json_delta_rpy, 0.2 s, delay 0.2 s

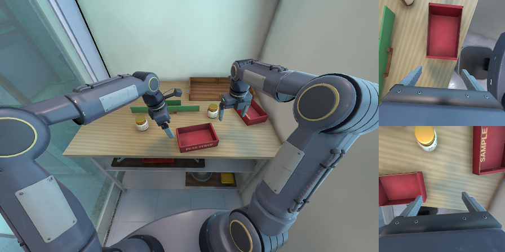R 474 -322 139, 0 -4 -100, -1 -100 4, 100. L 477 -32 141, 0 -25 -97, -100 2 0, 100. Base. Camera 50 -19 607, 65 -15 -74, -23 -97 0

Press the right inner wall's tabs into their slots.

{"done": true}
